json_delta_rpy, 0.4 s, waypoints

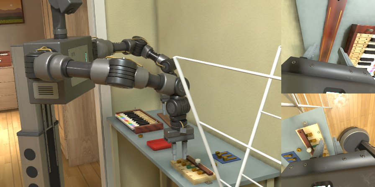R 616 -204 107, 0 0 -100, -84 -54 0, 30. L 458 539 75, -1 0 -100, -89 -45 1, 68. Base. Camera 817 -1540 677, -25 94 -22, 97 24 -5

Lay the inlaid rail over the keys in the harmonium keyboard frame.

{"right": {"position": {"x": 0.0, "y": -0.3, "z": 0.0}}, "left": {"position": {"x": -15.8, "y": 33.2, "z": -51.1}, "rotation": {"roll": -0.1, "pitch": -0.2, "yaw": 0.0}}}
